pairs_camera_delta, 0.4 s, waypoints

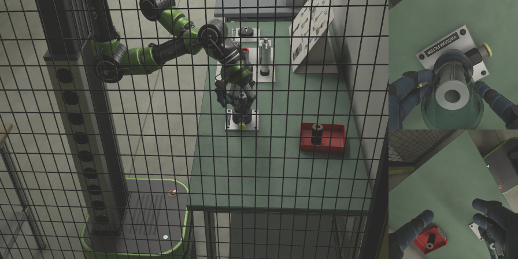R 127 -76 1558, 7 78 62, -81 -32 49, 54, tips 0 -36 146, 12 34 146, -12 35 147. L 181 -113 1925, 6 79 61, 66 -49 57, 56, tips 0 38 145, 12 -37 147, -12 -34 147. Base. Camera 1222, -6 -78 -62

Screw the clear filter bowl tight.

R: position x=+0 y=+0 z=+0 thumb thumb_x=+0 thumb_y=+0 thumb_z=+0 index index_x=+0 index_y=+0 index_z=+0 middle middle_x=+0 middle_y=+0 middle_z=+0 | L: position x=-5 y=-56 z=-39 rotation rx=+0.0 ry=+0.3 rz=+0.2 grip=+19 thumb thumb_x=+0 thumb_y=+9 thumb_z=+1 index index_x=+0 index_y=-9 index_z=+0 middle middle_x=+0 middle_y=-12 middle_z=+0 | base forward=+0 left=+0 turn_left=+0.0
